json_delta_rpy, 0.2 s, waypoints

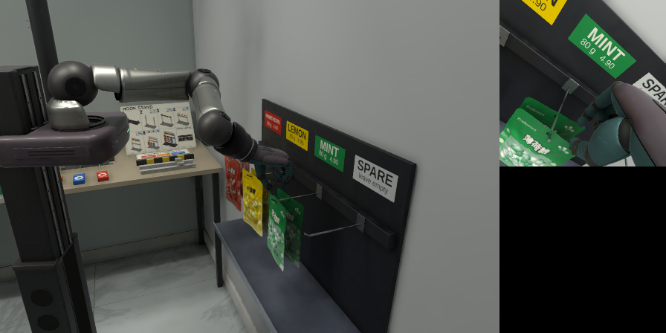R 569 -138 1151, 25 7 -97, 93 28 26, 8, tips 15 30 124, 15 63 125, 6 44 74, -10 41 66, -21 39 60. Camera 438 -947 1522, 7 93 -36, 100 -8 0

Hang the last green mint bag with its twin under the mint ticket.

{"arm": {"position": {"x": -0.3, "y": -0.3, "z": 0.9}, "rotation": {"roll": 0.3, "pitch": -0.5, "yaw": -0.1}, "thumb": {"thumb_x": 0.2, "thumb_y": -0.1, "thumb_z": 0.0}, "index": {"index_x": -0.3, "index_y": 0.4, "index_z": 0.0}, "middle": {"middle_x": 0.0, "middle_y": -0.1, "middle_z": -0.3}, "little": {"little_x": -0.5, "little_y": 0.0, "little_z": 0.2}}}
